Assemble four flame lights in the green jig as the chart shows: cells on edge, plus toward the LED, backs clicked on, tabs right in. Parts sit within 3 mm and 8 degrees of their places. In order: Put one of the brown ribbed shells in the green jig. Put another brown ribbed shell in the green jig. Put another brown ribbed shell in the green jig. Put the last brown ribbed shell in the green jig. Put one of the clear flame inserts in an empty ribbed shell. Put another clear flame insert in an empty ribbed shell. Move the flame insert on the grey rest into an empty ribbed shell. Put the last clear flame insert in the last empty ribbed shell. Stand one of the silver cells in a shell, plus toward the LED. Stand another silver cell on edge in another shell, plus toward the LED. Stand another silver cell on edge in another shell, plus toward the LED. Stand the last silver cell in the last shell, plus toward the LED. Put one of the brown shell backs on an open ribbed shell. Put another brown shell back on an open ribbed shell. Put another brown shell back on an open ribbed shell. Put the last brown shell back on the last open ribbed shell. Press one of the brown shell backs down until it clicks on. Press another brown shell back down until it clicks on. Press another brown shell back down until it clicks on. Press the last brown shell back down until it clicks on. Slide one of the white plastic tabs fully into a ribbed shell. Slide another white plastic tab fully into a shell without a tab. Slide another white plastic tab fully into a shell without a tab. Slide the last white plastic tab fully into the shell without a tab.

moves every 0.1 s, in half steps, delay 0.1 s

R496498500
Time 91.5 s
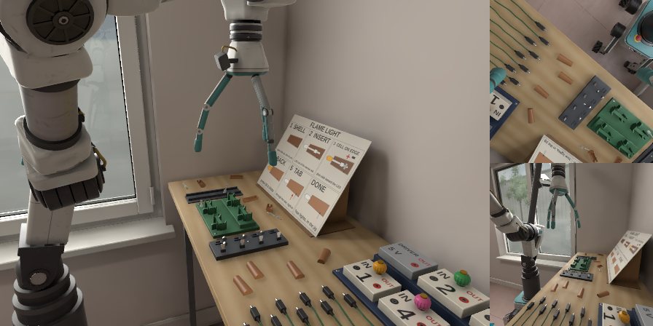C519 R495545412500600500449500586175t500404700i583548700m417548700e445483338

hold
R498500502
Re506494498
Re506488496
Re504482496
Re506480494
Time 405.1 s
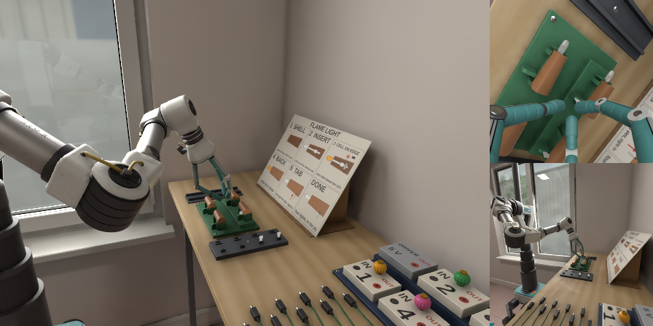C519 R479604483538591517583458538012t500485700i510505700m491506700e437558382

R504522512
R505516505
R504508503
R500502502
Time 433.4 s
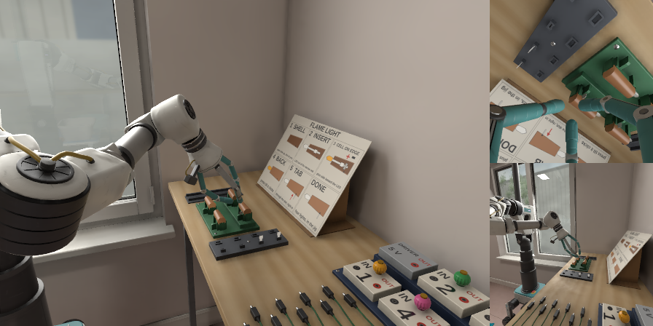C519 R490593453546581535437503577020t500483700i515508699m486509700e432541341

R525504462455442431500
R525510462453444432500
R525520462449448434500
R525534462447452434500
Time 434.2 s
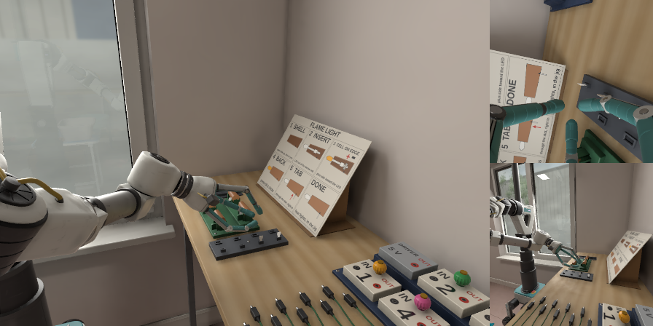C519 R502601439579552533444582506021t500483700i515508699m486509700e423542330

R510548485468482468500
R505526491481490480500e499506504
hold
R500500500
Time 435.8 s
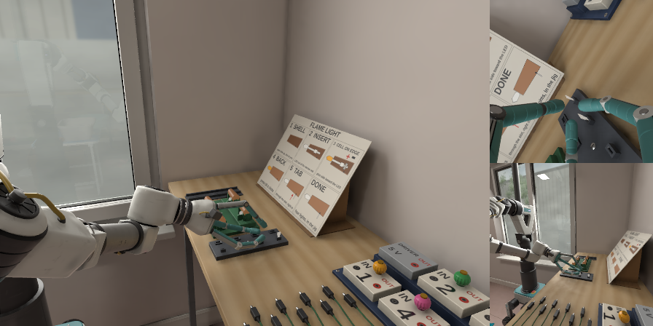C519 R505609436584542533461591485021t500483700i515508699m486509700e422545331

R496510503
hold
hold
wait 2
R498498500
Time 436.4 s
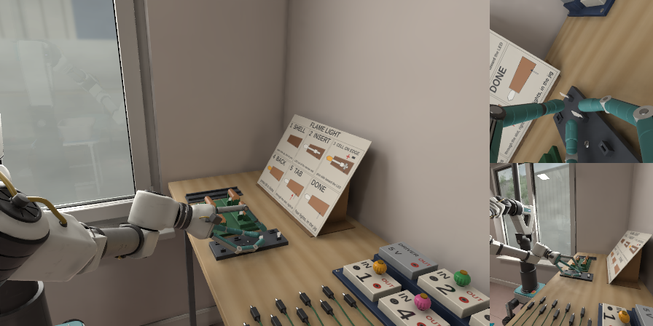C519 R505611436584542533461591485021t500483700i515508699m486509700e422547332

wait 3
Rt500503500i498499500m502498500
Ri496498499m504497499
Ri496498499
Ri496498499m504498499
Ri497498499m504498499
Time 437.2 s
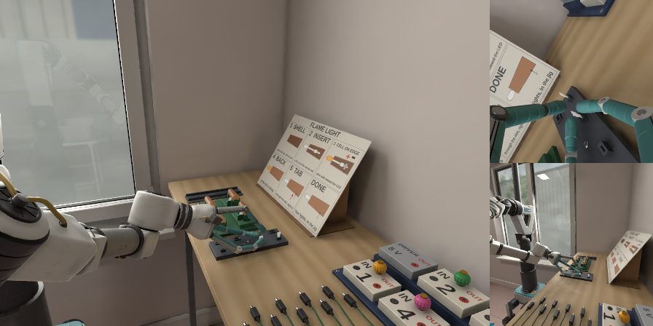C519 R505611436584542533461591485013t500486700i511507699m489506699e422547332

Ri497498499m504498499
Ri497498499m504498498
Rm504498499
Ri497498500m503498499
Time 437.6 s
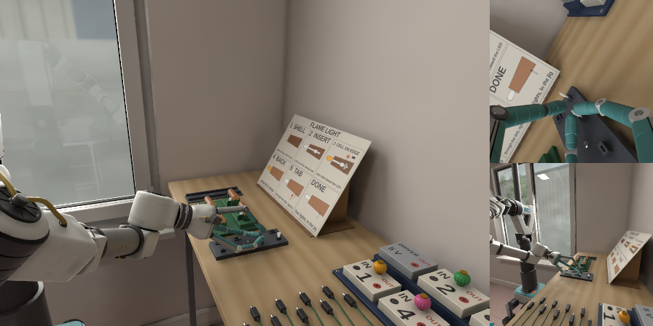C519 R505611436584542533461591485007t500486700i508504698m494504698e422547332

Rm503498499
Ri497498499m504498498
Ri496498499
hold
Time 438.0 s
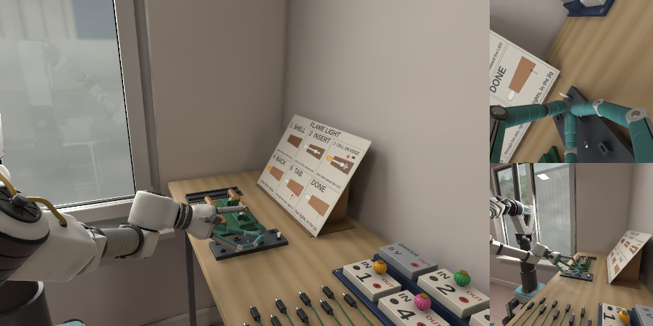C519 R505611436584542533461591485004t500486700i506503698m495502697e422547332

R498494502i495500498m504500499
R495474505
R487448510i497500499
R467418526
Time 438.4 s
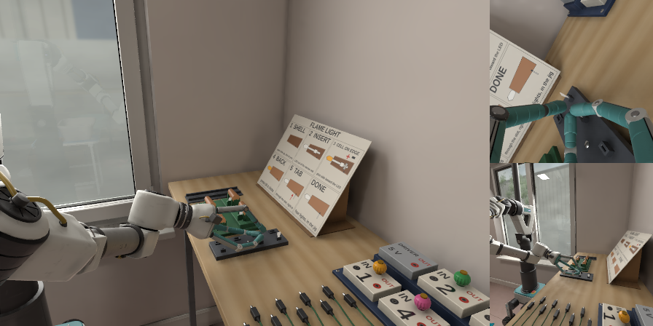C519 R505610436584542533461591485004t500486700i505502697m495502697e422546332

R445402544502502502500
R433396555511506507500
R431404557522514515500
R442428548542526529500e515508524
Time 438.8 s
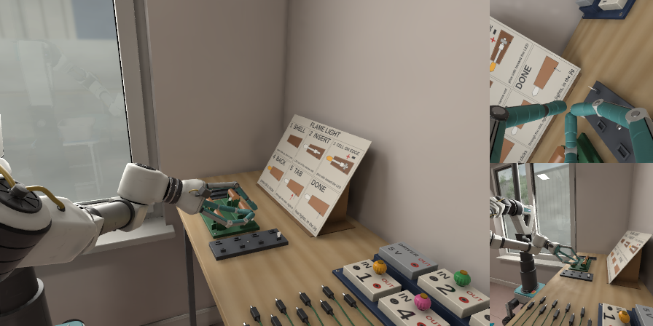C519 R498595442584543533459590487004t500486700i506503698m495502697e423544332

R454454536558538543500
R467476526567546550500
R473486522572552553500
R474492520572558553500
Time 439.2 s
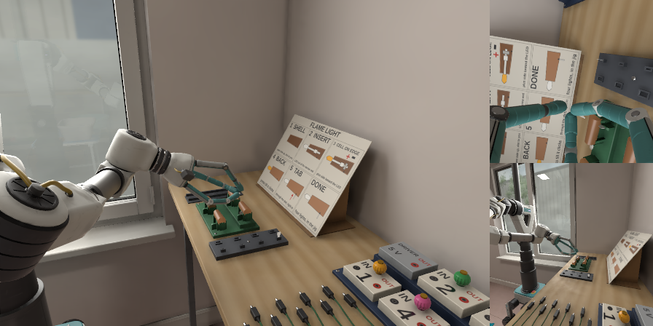C519 R489586449580551531441578523004t500486700i506503698m495502697e426547337

R476492519569560551500
R476494519567564552500
R476492519565566550500
R476492519563568550500
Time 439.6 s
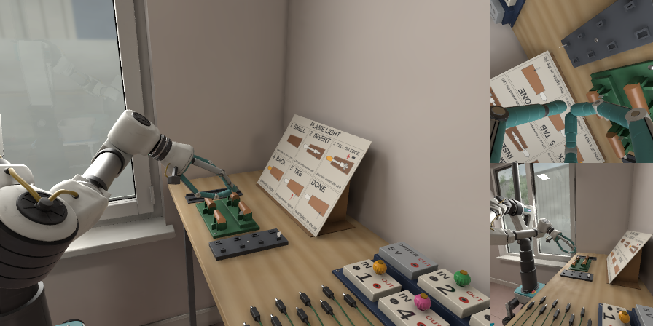C519 R485586452572563528440537570004t500486700i506503698m495502697e425554343

R476494519559570549500
R478494519557574547500e493548557
R479494521555576547500
R479494521553580548500
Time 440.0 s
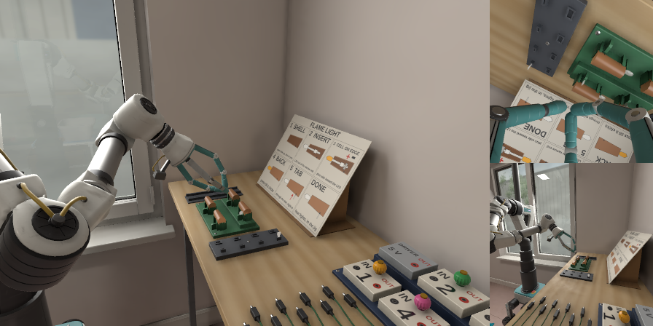C519 R480586455563573525471492595004t500486700i506503698m495502697e424563352

R478494519550582546500
R476492519546584544500
R476494519544586543500
R478496519540588541500
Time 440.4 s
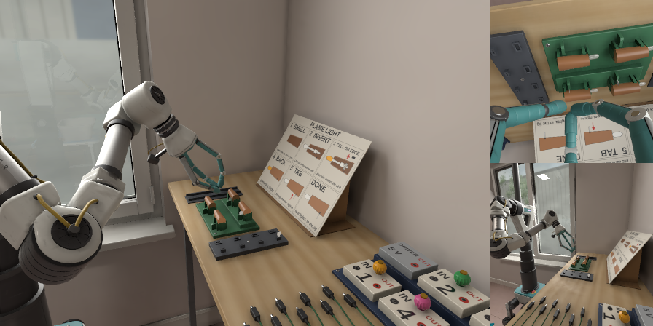C519 R476586458552583522525461589004t500486700i506503698m495502697e421572366

R478506515537586539500e485528571
R476530505529576535500e492510519
R476558489521560525500e493500465
R478590473512538517500e478502424
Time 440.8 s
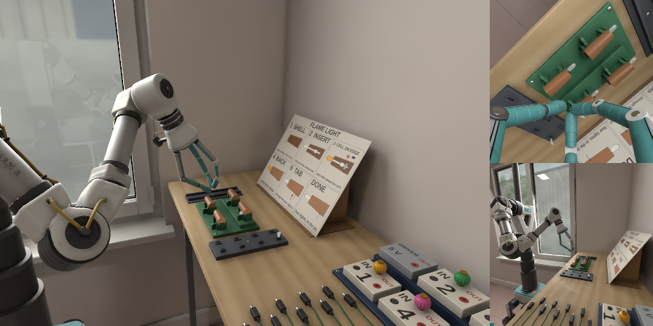C519 R472588460541590518572456554004t500486700i506503698m495502697e418578380

R479610462507518507500e458512411
R488604467e454514423
R495582478
R501546492
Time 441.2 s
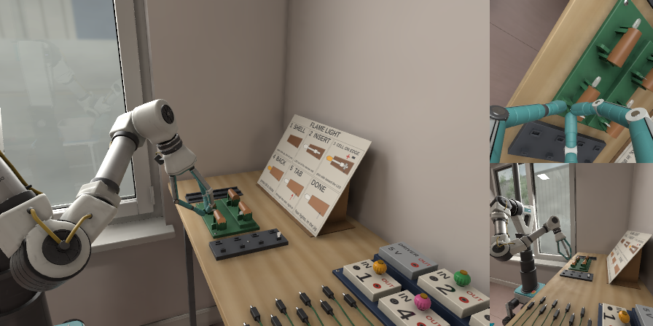C519 R468605455537591516583459538004t500486700i506503698m495502697e412580367

hold
R498504500
hold
hold
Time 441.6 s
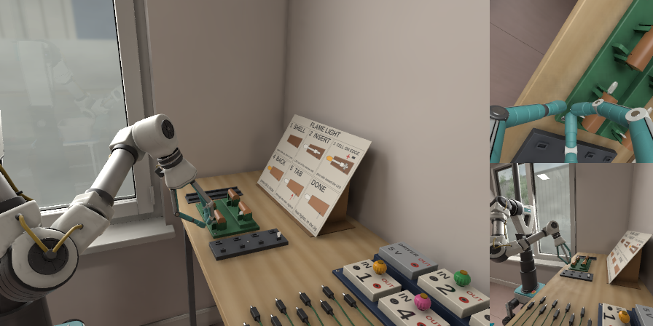C519 R469611454537591517583459538004t500486700i506503698m495502697e410581364

hold
hold
hold
R496498503
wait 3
R500500502500496500500
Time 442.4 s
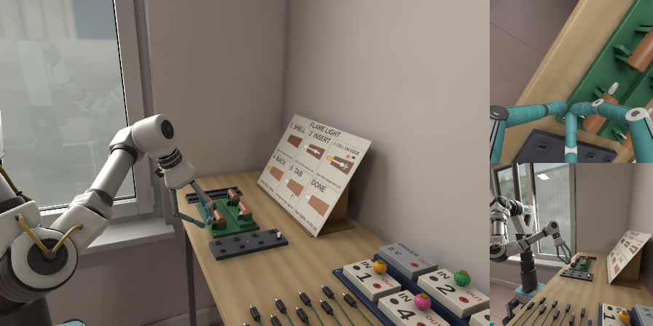C519 R469611454537591517583459538004t500486700i506503698m495502697e410581364

R504500501500494500500
R506500503500494500500
R508498503
hold
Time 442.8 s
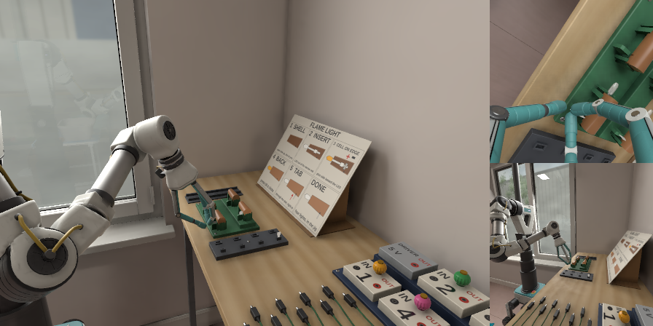C519 R470612454537591518582459541004t500486700i506503698m495502697e410580364

hold
R498498502
hold
hold
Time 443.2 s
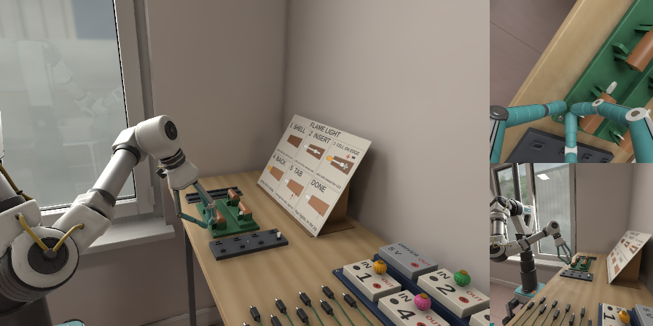C519 R470612454537591518582459541004t500486700i506502698m495502697e410580364

R498498502500502500500
R500498502500504500500
R503498504500506500500
R504498503
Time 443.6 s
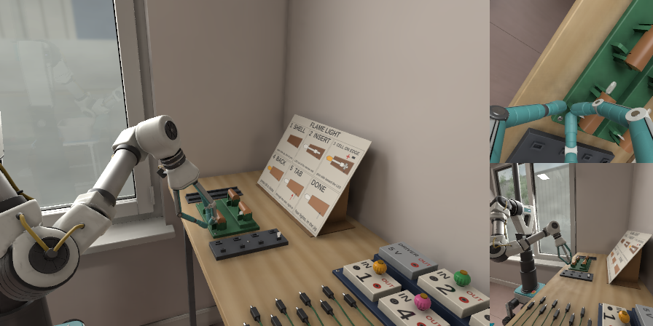C519 R470612454537591517582459540004t500486700i506502698m495502697e410580364

R505498505
R507498505
hold
hold
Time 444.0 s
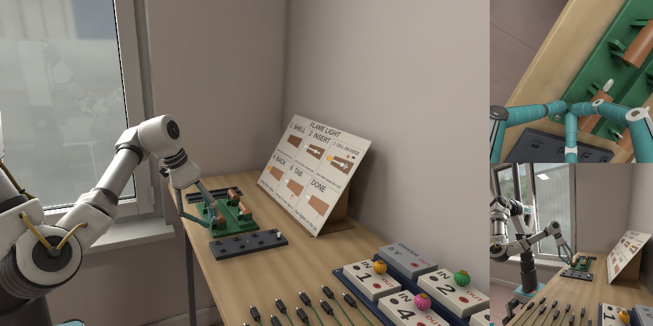C519 R472612455537591517583459538004t500486700i506503698m495502697e411580366

hold
hold
R498498500502500500500
R500498500502500502500
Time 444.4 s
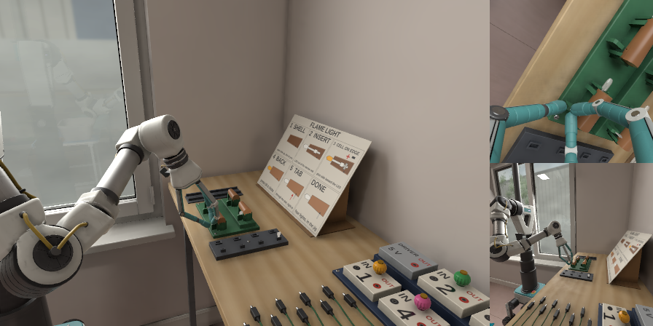C519 R472612455537591517583459538004t500486700i506503698m495502697e411580366

R502498500504498501500
R502498502504498501500
R502498500504498501500
R502498500504498501500
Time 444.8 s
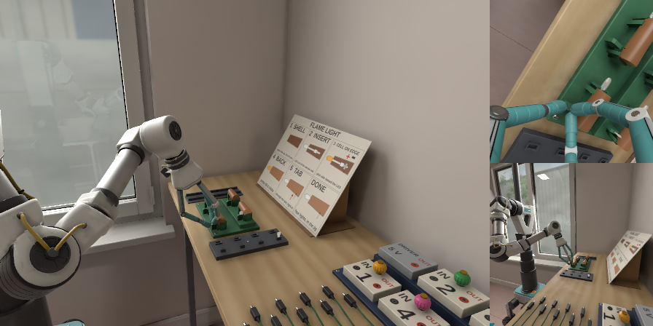C519 R472612455536591519583459538004t500486700i506503698m495502697e411580365

hold
hold
R498498502
hold
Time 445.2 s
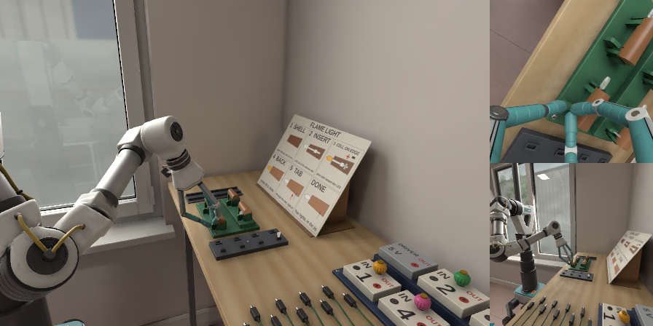C519 R473612455535591521583459538004t500486700i506502698m496502697e411580364

hold
Ri502501500m498501500
hold
hold
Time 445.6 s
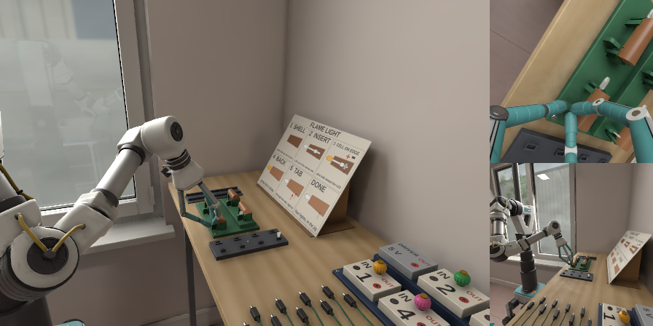C519 R473612455535591521583459538005t500486700i507503698m495502697e411580364

Ri501501500m498501500
hold
Ri499500500m497502501
Ri499500500
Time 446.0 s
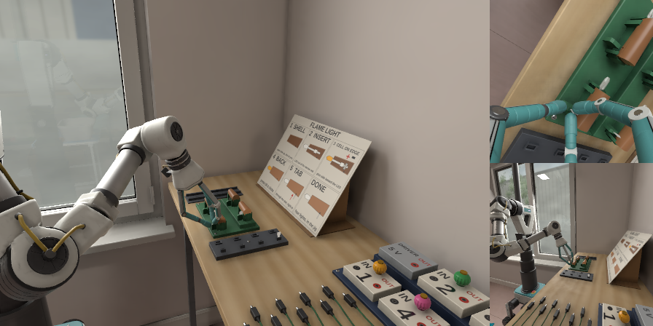C519 R473612455535591521583459538006t500486700i508504698m495502696e411580364

Rm498502501
hold
Rm499501501
hold
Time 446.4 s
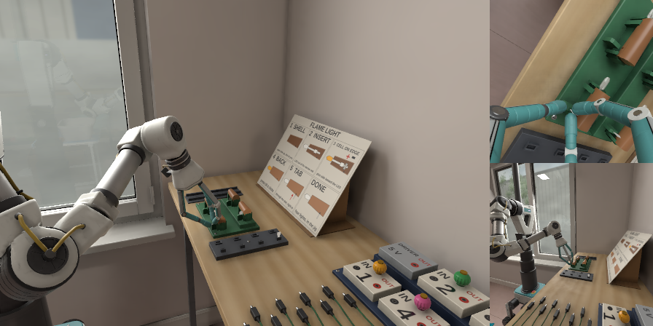C519 R473612455535591521583459538006t500486700i507504698m494503696e411580364

hold
R492484497
R485470490
R484464474m499500501
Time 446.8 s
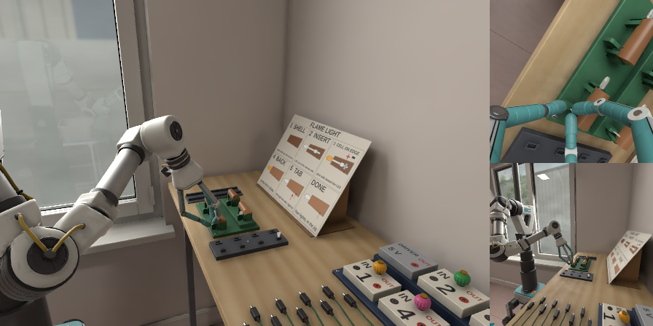C519 R472611455535591521583459538007t500486700i507504698m494503697e411580364

R487468463i500500501m500500501
R492480469i499500501
hold
R497496496i500500501m500500501
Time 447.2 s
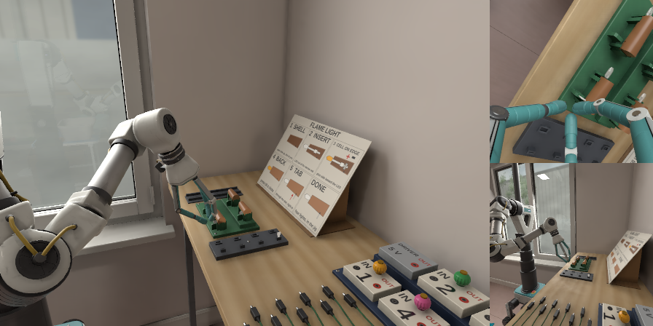C519 R471606449535591521583459538007t500486700i507504699m493503698e410579360

hold
Rm500501501
R498494502i504503500m495503501
R499480510499494504500t500499500i505504500m494504501
R503466520499488510500m495503500
R507458537498476518500i502501500
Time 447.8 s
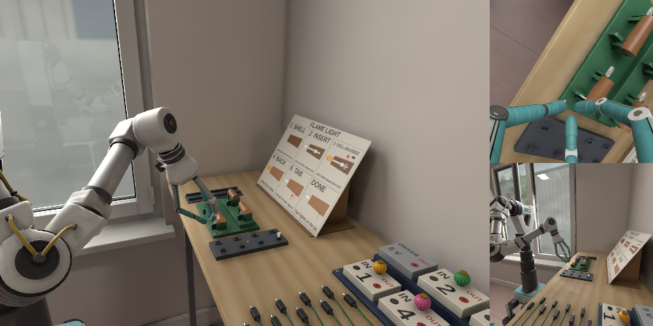C519 R471605450535591521583460539013t500486700i511506699m489506700e411578360

R511458555499464526500e574452539
R515470567502454532500e584438537
R516488573507450535500e574444543
R513516571511454535500e549464548
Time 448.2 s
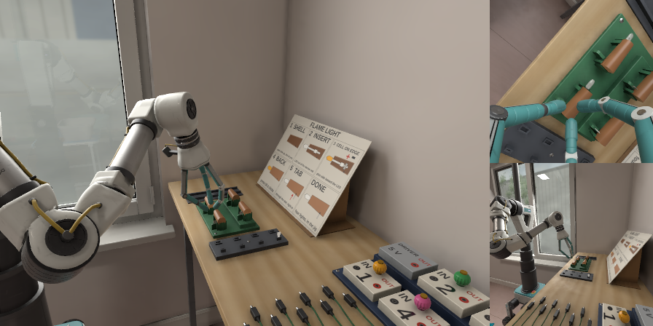C519 R472599458517595526579471554017t500485700i512507699m487507699e422571367

R513536565512458531500
R508548547509468521500
R504546532508478513500
R500532516
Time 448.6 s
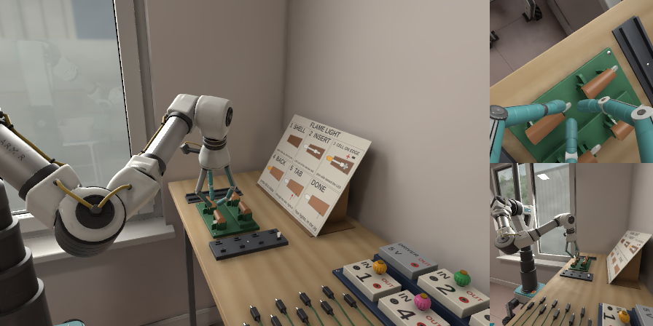C519 R472604470491594532567482572017t500485700i512507699m487507699e429566375

hold
hold
hold
R498498500500500500500
